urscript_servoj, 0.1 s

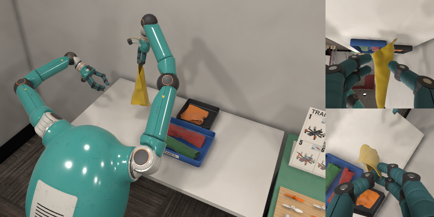R joints 156 32 -75 42 115 -107 20, 558 33 351, 9 22 -97, 83 52 20, 0, tips 0 -6 145, 12 4 148, -12 -2 146. L joints 79 89 -37 87 -30 77 16, 533 248 151, 0 -88 -47, 100 0 1, 28, tips 0 23 146, 12 -22 147, -12 -22 147. Torso joints 318. Base. Camera -632 -590 1163, 71 29 -64, 42 -91 5
servoj([2.7253, 0.5620, -1.3089, 0.7383, 1.9997, -1.8634, 0.3439]) # right
rq_move(255) # right
set_thumb([0.000, -0.006, 0.145]) # right
set_index([0.012, 0.004, 0.148]) # right
set_middle([-0.012, -0.002, 0.146]) # right
servoj([1.3819, 1.5516, -0.6427, 1.5147, -0.5203, 1.3394, 0.2763]) # left
rq_move(199) # left
set_thumb([0.000, 0.023, 0.146]) # left
set_index([0.012, -0.022, 0.147]) # left
set_middle([-0.012, -0.022, 0.147]) # left
set_torso([0.318])
set_base([0.000, 0.000, 0.0000])

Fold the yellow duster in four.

servoj([2.7416, 0.5641, -1.3660, 0.7289, 2.0498, -1.8479, 0.4724]) # right
set_thumb([0.000, 0.020, 0.129]) # right
set_index([0.012, -0.020, 0.134]) # right
set_middle([-0.012, -0.019, 0.135]) # right
servoj([1.3808, 1.5511, -0.6431, 1.5146, -0.5205, 1.3389, 0.2752]) # left
